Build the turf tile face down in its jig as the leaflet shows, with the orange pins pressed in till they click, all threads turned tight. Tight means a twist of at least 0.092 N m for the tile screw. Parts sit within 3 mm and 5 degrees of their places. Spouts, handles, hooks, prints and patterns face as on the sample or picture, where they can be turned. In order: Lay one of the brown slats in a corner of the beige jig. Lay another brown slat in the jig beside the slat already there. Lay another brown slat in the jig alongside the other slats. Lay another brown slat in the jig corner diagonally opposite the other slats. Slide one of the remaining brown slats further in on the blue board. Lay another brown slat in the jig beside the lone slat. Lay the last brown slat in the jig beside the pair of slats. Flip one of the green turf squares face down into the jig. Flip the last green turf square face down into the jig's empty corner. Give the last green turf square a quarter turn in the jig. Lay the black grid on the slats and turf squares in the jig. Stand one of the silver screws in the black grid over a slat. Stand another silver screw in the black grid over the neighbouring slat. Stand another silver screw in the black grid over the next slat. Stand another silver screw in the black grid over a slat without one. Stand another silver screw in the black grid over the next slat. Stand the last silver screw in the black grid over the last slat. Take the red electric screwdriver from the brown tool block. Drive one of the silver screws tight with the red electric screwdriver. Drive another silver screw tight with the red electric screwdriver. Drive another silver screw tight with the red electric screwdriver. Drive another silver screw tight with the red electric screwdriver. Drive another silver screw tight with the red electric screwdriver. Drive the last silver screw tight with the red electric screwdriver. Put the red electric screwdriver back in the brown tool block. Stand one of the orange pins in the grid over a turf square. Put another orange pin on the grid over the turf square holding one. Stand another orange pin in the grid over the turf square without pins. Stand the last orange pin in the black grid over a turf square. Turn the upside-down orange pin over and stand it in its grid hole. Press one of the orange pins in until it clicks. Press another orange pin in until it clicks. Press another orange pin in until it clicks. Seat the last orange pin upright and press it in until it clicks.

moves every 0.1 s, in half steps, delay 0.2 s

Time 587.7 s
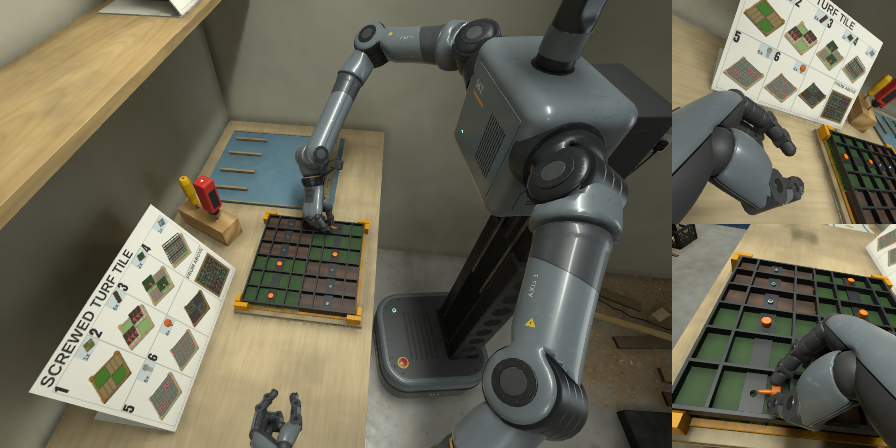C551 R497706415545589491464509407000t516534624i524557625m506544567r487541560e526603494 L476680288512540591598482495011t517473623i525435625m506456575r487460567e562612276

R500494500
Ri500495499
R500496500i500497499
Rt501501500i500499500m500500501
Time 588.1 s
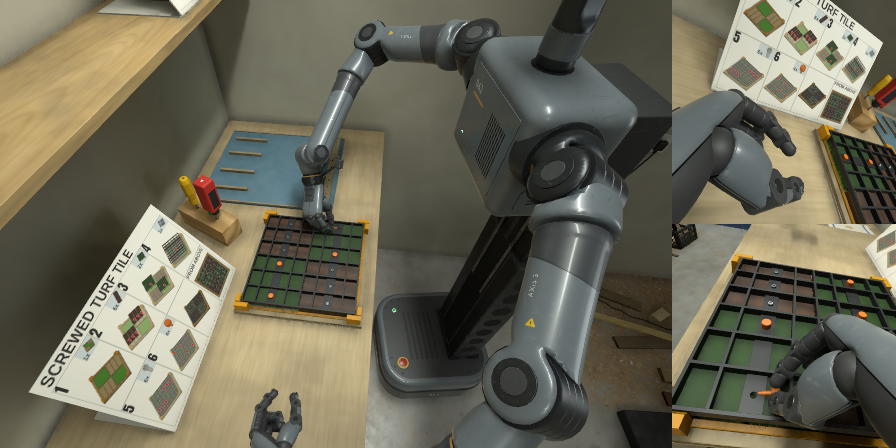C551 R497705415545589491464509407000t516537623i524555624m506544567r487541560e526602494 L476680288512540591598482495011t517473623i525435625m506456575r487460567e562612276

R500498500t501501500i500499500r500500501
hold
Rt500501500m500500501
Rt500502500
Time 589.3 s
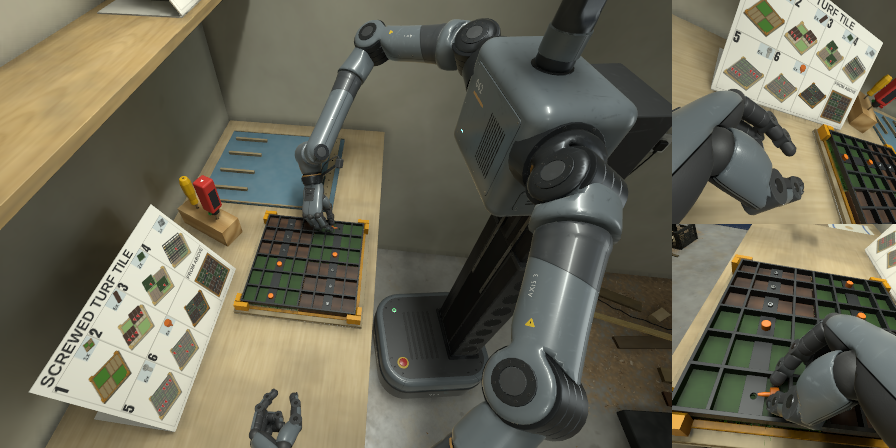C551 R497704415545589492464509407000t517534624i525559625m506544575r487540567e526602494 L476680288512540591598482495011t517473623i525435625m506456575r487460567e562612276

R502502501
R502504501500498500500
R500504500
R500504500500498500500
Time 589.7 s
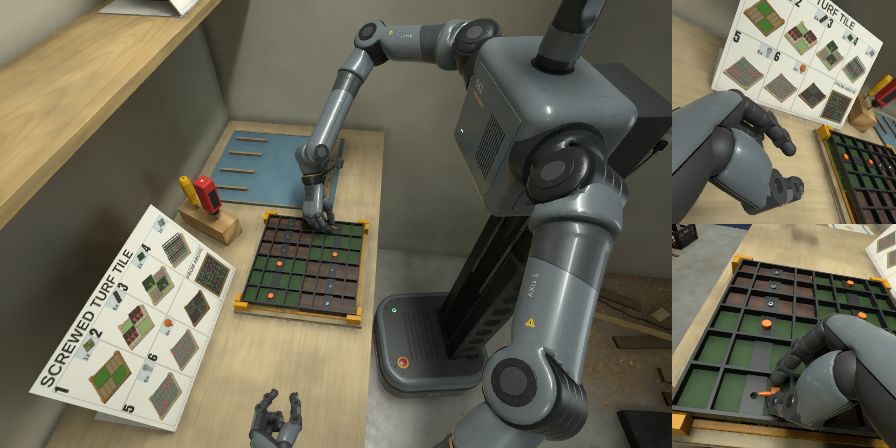C551 R497704415545589491464509407001t517534624i525559625m506544575r487540567e526602494 L476680288512540591598482495011t517473623i525435625m506456575r487460567e562612276

R500504500500498500500
R500504500500498500500
R500506500500498500500
R502506501500498500500
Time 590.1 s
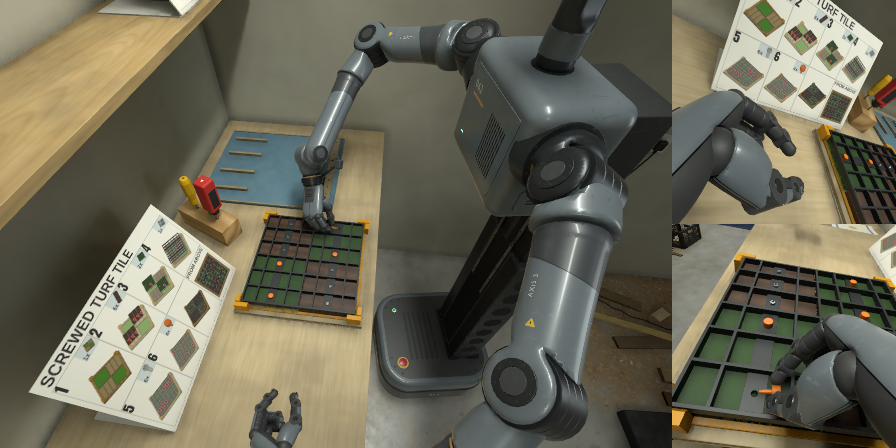C551 R498705415545589492466509406001t517534624i525559625m506544575r487540567e526603494 L476680288512540591598482495011t517473623i525435625m506456575r487460567e562612276

hold
Rt499499499
hold
Ri500502500
Rt500503500
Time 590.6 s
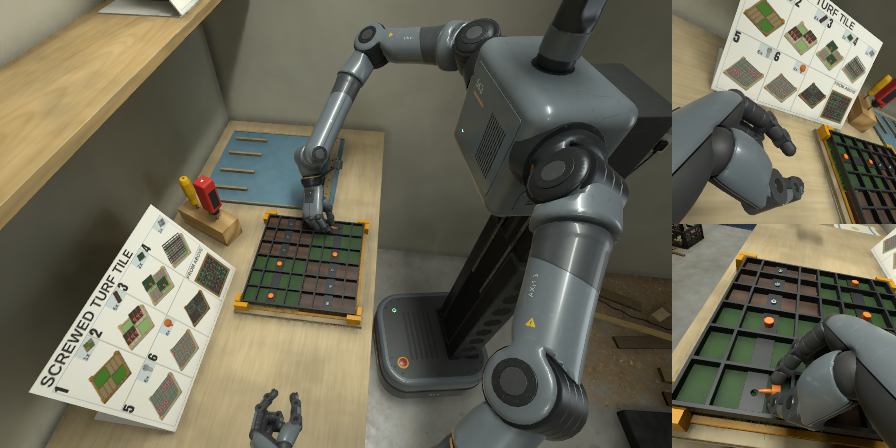C551 R497706415545589493467509406001t517533624i525558625m506544575r487540567e526604494 L476680288512540591598482495011t517473623i525435625m506456575r487460567e562612276

R502504501t500504500i500501500
Ri500502501
Rt501502499i500498500m500500499
Rt501506498i500494498m500500497r500500497
Rt501510496i499490496
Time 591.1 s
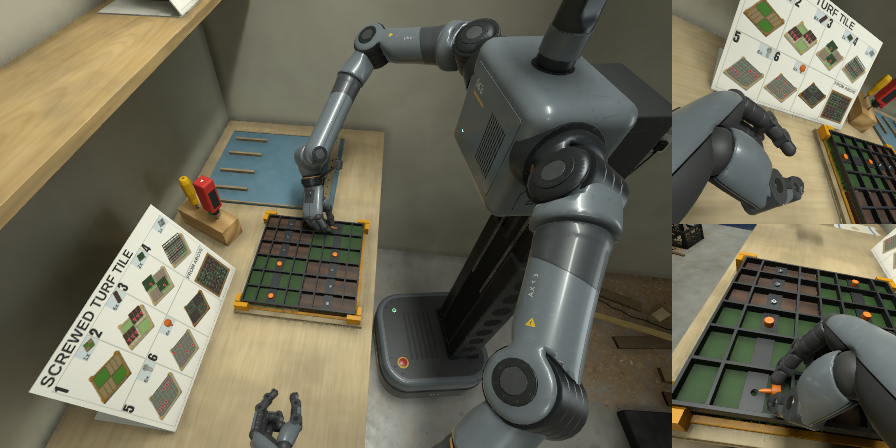C551 R498706415545589493467509406000t517535624i525558624m506544575r487540567e526604494 L476680288512540591598482495011t517473623i525435625m506456575r487460567e562612276

Rt501510497m500500497r500500497
Rt501510497i499491497m500500497r500500497
Rt502510497m500500497r500500497
Rm500500497r500500497
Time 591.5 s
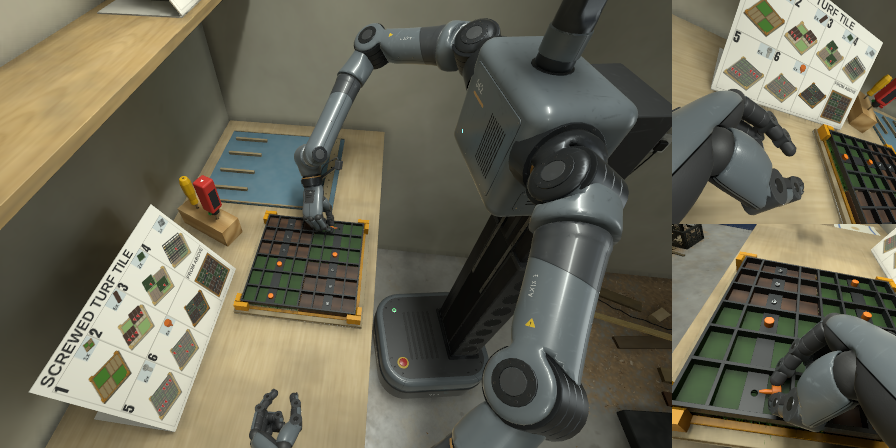C551 R498706415545589493467509406000t516536623i524557624m506544572r487540564e526604494 L476680288512540591598482495011t517473623i525435625m506456575r487460567e562612276

Rm500500497r500500497
hold
Rm500500497r500501497
R501502503
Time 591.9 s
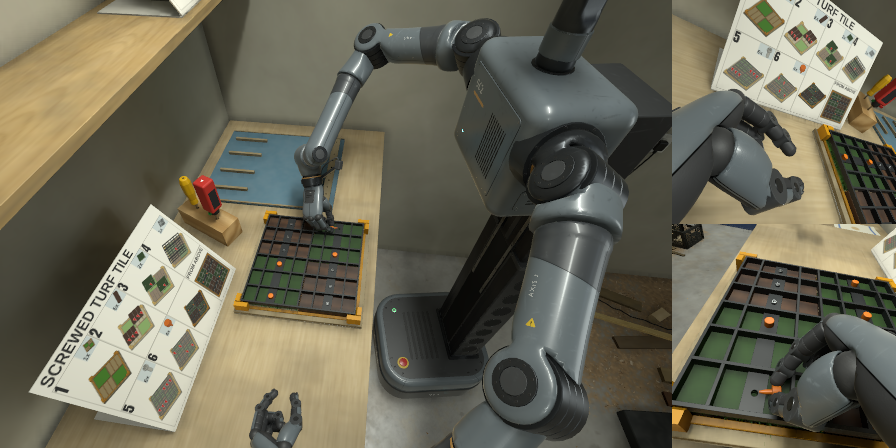C551 R498706415545589493467509406000t516536623i524557624m506544568r487540560e526604493 L476680288512540591598482495011t517473623i525435625m506456575r487460567e562612276

R501500503m500500497
Rm500501498r500501499
R502500501
R502498501
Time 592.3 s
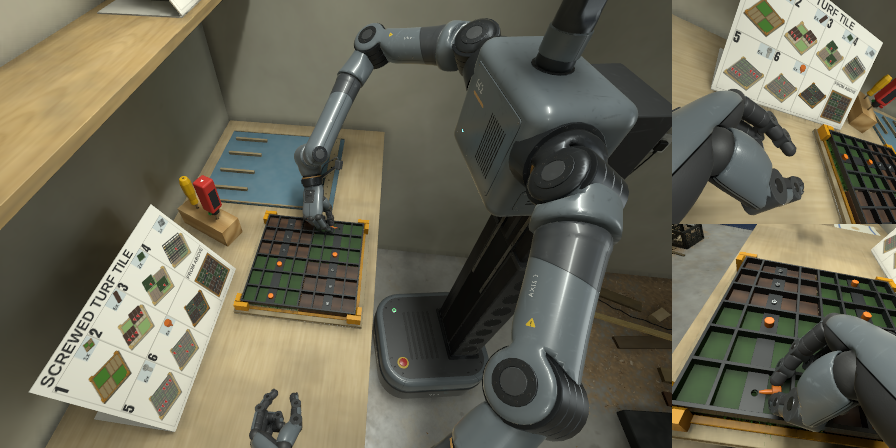C551 R498706415545589493467509406000t516536623i524557624m506544565r487541557e526604494 L476680288512540591598482495011t517473623i525435625m506456575r487460567e562612276

hold
R500498500
R500498500
R500496500
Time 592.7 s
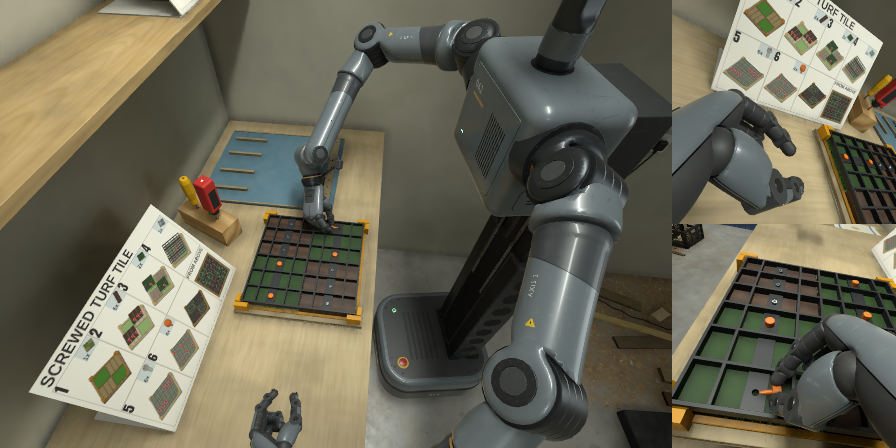C551 R498705415545589493467509406000t516536623i524557624m506545564r487542557e526603494 L476680288512540591598482495011t517473623i525435625m506456575r487460567e562612276

hold
R500498500
R500498500
R500496500t503510497i499490496m500500499r500501499
Re495492497
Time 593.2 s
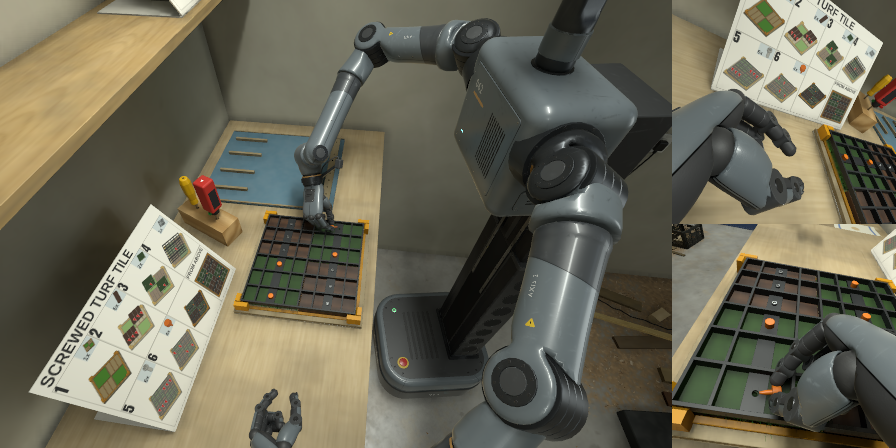C551 R498705415545589493467509406000t516536623i524557624m506545564r487542557e526603494 L476680288512540591598482495011t517473623i525435625m506456575r487460567e562612276

R500498500
hold
hold
R500490500
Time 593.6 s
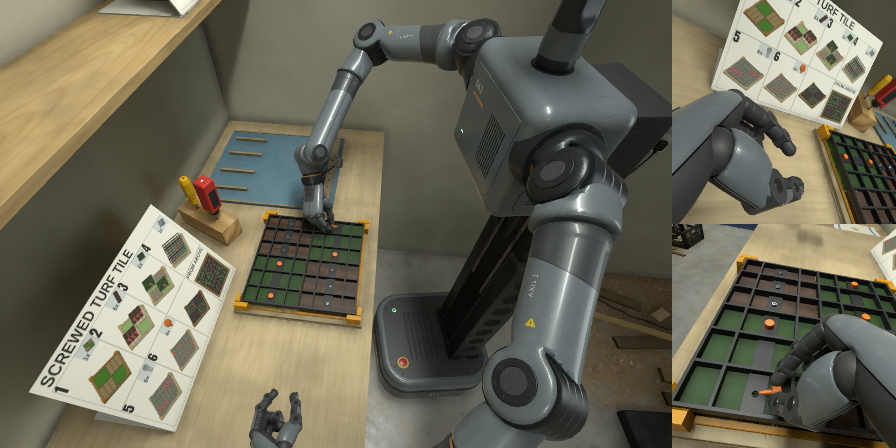C551 R498704415545589493467509406000t516536623i524557624m506545563r486543556e525602494 L476680288512540591598482495011t517473623i525435625m506456575r487460567e562612276

R502480501
R500474500
R500472500
R500472500
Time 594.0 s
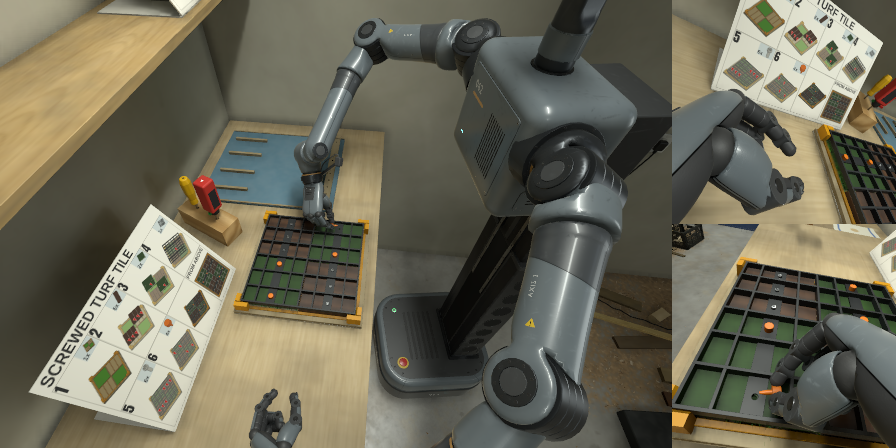C551 R498702415545589493467509406000t516536623i524557624m506545563r486543556e525600495 L476680288512540591598482495011t517473623i525435625m506456575r487460567e562612276

R500478500
R500488500
hold
hold
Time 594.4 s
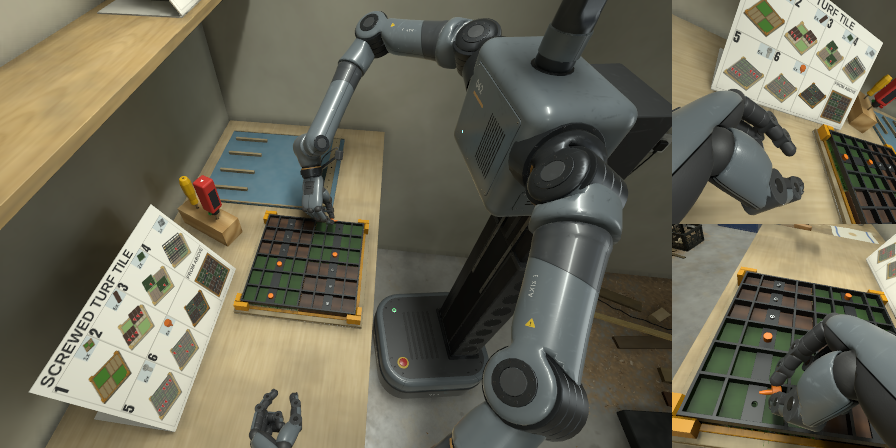C551 R498697415545589493467509406000t516536623i524557624m506545563r486543556e526597496 L476680288512540591598482495011t517473623i525435625m506456575r487460567e562612276

hold
R501500498e486480488
Re479464481
Re474460473
R501500498e477466473
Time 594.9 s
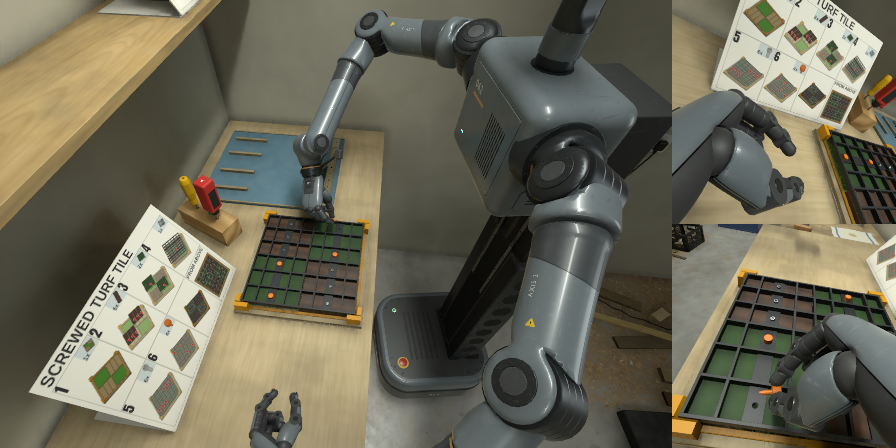C551 R498696415545589493467509406000t516536623i524557624m506545563r486543556e525595495 L476680288512540591598482495011t517473623i525435625m506456575r487460567e562612276

Re480470475
hold
hold
hold
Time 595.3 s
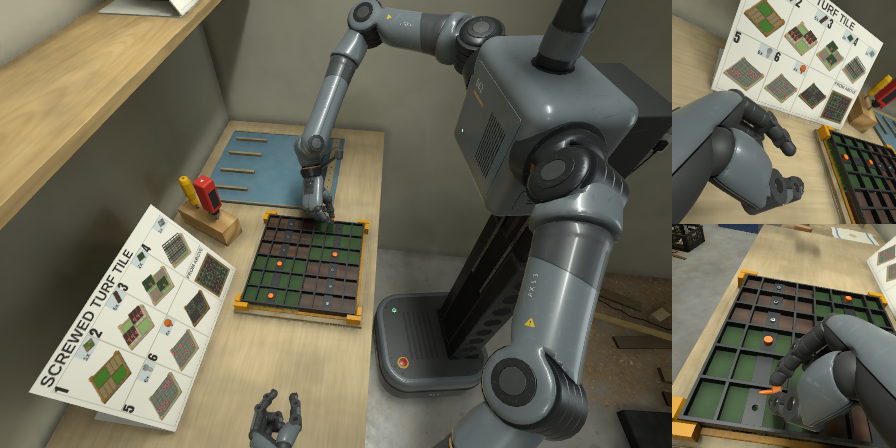C551 R498696415545589493467509406000t516536623i524557624m506545563r486543556e520588490 L476680288512540591598482495011t517473623i525435625m506456575r487460567e561612276

hold
hold
R501498514501502505500
R503498532505506515500e510468515
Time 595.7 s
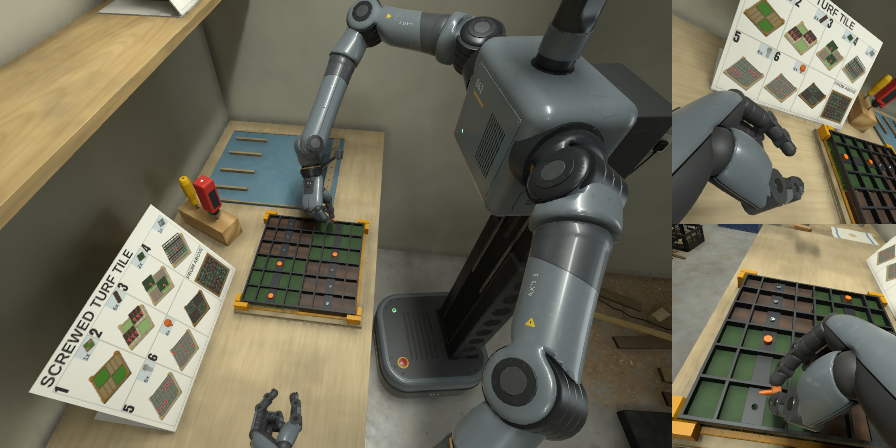C551 R498696415545589493467509406000t516536623i524557624m506545563r486543556e520587489 L476680288512540591598482495011t517473623i525435625m506456575r487460567e562612276

R502496552509510521500e515446518
R504494565510512527500e517432514
R507496568511514529500
R508496567512514532500
